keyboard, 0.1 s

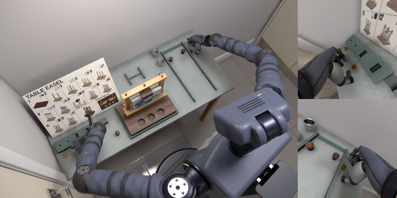R 279 1373 910, -15 98 -8, -50 0 87, 19, tips 16 23 106, 17 71 107, 6 44 74, -10 40 66, -21 39 59. L -318 1363 311, 0 100 0, 92 0 39, 18, tips 17 -24 106, 17 -70 108, 6 -44 74, -10 -40 66, -21 -39 60. Base. Camera 1405, 1 92 39, 100 -1 0

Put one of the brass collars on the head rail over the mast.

L> a1 f2
